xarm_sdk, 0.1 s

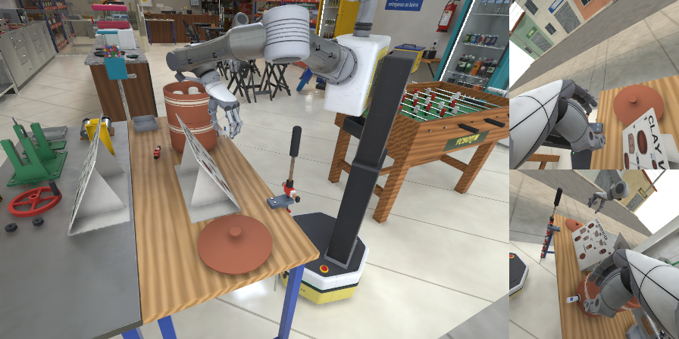R 645 18 1189, 0 0 -100, -27 96 0, 36, tips 14 25 134, 25 77 136, 6 77 136, -11 43 71. L 297 574 1131, 0 0 -100, 100 -7 0, 57, tips 13 -17 134, 25 -93 136, 7 -87 135, -11 -44 70. Base. Camera -190 1180 1481, 43 -72 -54, -85 -53 4
right.set_servo_cartesian([644.9, 18.2, 1189.0, 180.0, 0.2, -164.6])
right.set_gripper_position(293)
right.move_thumb(14.3, 24.8, 134.2)
right.move_index(25.3, 76.9, 135.5)
right.move_middle(6.4, 76.6, 135.5)
right.move_ring(-10.7, 43.5, 71.3)
left.set_servo_cartesian([296.8, 573.8, 1131.1, 179.7, 0.0, 86.0])
left.set_gripper_position(465)
left.move_thumb(13.1, -17.3, 133.7)
left.move_index(25.2, -93.3, 135.9)
left.move_middle(6.8, -87.0, 135.0)
left.move_ring(-10.5, -43.7, 70.4)
base.move(0.0, 0.0, 0.0)

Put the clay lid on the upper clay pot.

right.set_servo_cartesian([644.8, 18.5, 1189.1, 180.0, 0.1, -164.6])
right.set_gripper_position(297)
right.move_thumb(14.6, 24.9, 134.3)
right.move_index(25.1, 77.3, 135.0)
right.move_middle(6.5, 76.5, 135.6)
right.move_ring(-10.6, 43.5, 71.4)
left.set_servo_cartesian([257.7, 612.3, 1120.9, 180.3, 0.1, 103.5])
left.set_gripper_position(512)
left.move_thumb(12.4, -11.8, 134.0)
left.move_index(25.2, -90.3, 134.9)
left.move_middle(6.8, -89.8, 135.6)
left.move_ring(-10.5, -43.7, 71.8)
base.move(-0.1, 0.0, 0.0)
